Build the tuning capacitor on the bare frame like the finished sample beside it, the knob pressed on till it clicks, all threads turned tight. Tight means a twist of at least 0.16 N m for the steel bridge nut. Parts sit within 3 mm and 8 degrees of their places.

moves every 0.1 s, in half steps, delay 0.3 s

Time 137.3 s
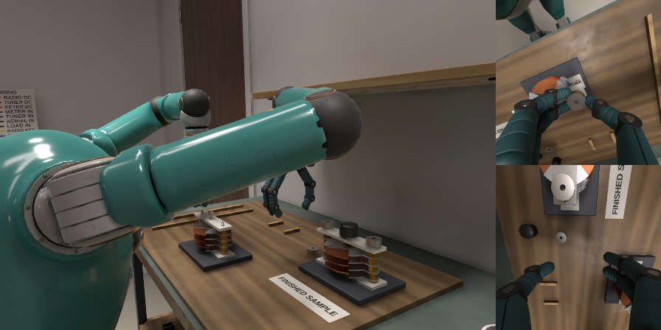C509 R523556445500600500416500446085t500449646i512551646m488551647e528506370 L471553464500600500496500600018t500517645i512482646m488482646e434498530

Rt500499499i500503499m500503499
Rt500508499i500492499m500492499 L502502501
Rt500512500i500489500m500488500 L504508501499500498500
Rt500511500i500489500 L504512501497500497500
Rt500509500i500489500m500490500 L502512501
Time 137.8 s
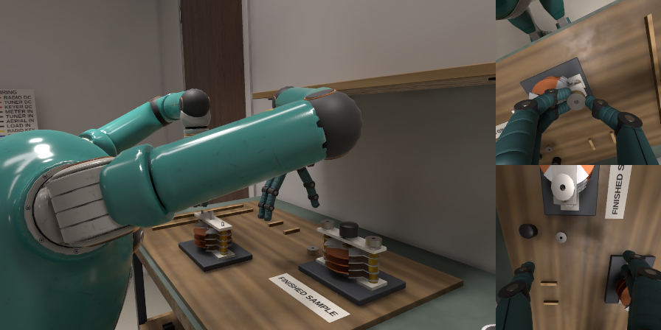C509 R523556445500600500416500446126t500425646i512573647m488574647e528506370 L471553464500600500496500600018t500517645i512482646m488482646e434498530

Rt500507500i500489500m500490500 L500512500
Rt500506500i500489500m500490500 L500510500
Rt500506500i500489500m500490500 L500508500
Rt500506500i500489500m500489500
Rt500507500i500489500m500489500
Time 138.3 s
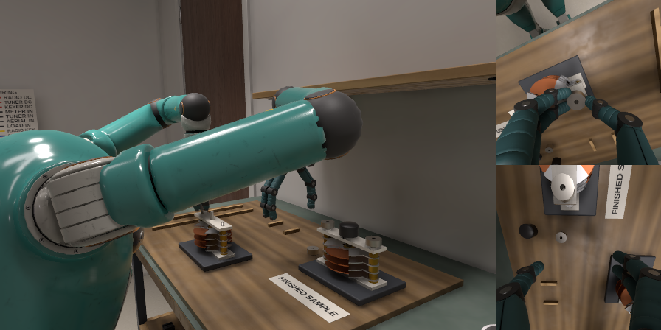C509 R523556445500600500416500446100t500440646i512557647m488557647e528506370 L472556464502600499496501600018t500517645i512482646m488482646e434500530

Rt500508500i500488500m500489500
Rt500508500i500488500m500489500 L500500500
Rt500509500i500488500m500488500
Rt500509499i500495499m500489499
Rt500509499i500494499m500494499
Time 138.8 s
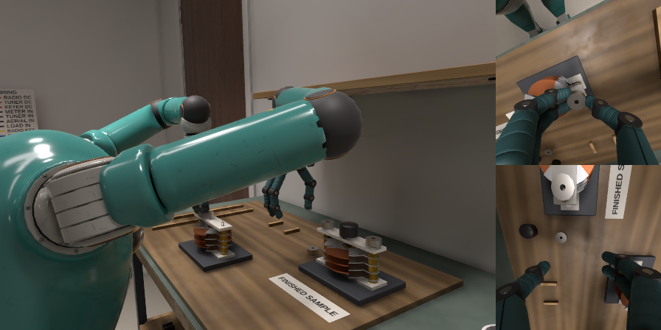C509 R523556445500600500416500446075t500450646i512541647m488542647e528506370 L472557464501600499496501600018t500517645i512482646m488482646e434501531

Rt500511500i500496500m500496500
Rt500504500i500500501m500499500 L501500498500510500500
Rt500503500i500497500m500495500 L502500499500554500500
Rt500504500i500499500m500499500 L502500499502596501500
Rt500503500i500498500m500499500 L502500499502616501500
